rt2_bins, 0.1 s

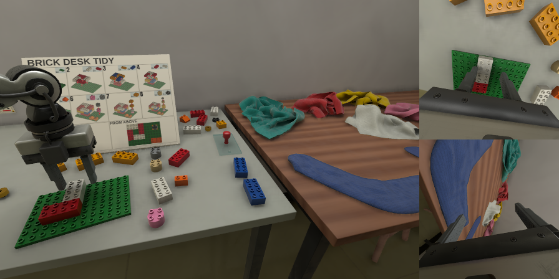R 416 -441 134, 91 0 -42, 38 45 81, 110. L 450 294 46, 0 0 -100, 34 -94 0, 50. Base. Head 0 30. Camera 130 1 336, 87 0 -50, 0 -100 0

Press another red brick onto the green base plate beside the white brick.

0 128 128 128 128 128 128 0 139 112 133 128 128 113 139 128 128 128 128 128
